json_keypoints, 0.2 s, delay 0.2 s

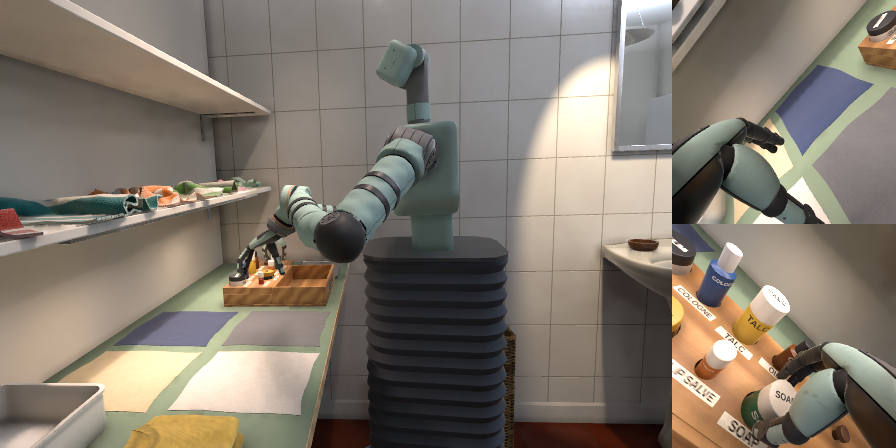R 544 -272 107, 1 1 -100, 100 3 1, 49, tips 13 8 105, 18 70 106, 3 70 105. L 398 231 183, 0 0 -100, -100 -10 0, 81, tips 13 10 103, 18 -89 104, 3 -90 105. Base. Camera 14 1196 438, 19 -97 -14, -98 -19 -4
{"right": {"points": [542.7, -273.6, 226.8, 509.6, -273.1, 106.5, 578.4, -271.0, 107.2], "thumb": [12.5, 8.4, 104.6], "index": [18.0, 69.9, 105.6], "middle": [3.2, 69.9, 105.1]}, "left": {"points": [398.7, 231.3, 303.0, 348.3, 226.4, 183.1, 448.4, 236.4, 182.8], "thumb": [12.8, 10.3, 103.3], "index": [17.8, -89.0, 104.3], "middle": [3.5, -89.5, 105.3]}, "base": [0.0, 0.0, 0.000]}

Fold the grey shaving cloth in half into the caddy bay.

{"right": {"points": [542.7, -271.4, 263.0, 508.8, -271.5, 142.8, 577.5, -269.4, 143.1], "thumb": [12.5, 9.4, 104.6], "index": [17.9, 70.6, 105.5], "middle": [3.0, 70.2, 105.2]}, "left": {"points": [396.6, 231.6, 290.6, 347.2, 226.9, 170.7, 445.3, 236.6, 170.5], "thumb": [12.8, 8.2, 104.4], "index": [17.8, -86.8, 105.3], "middle": [3.4, -86.5, 105.3]}}
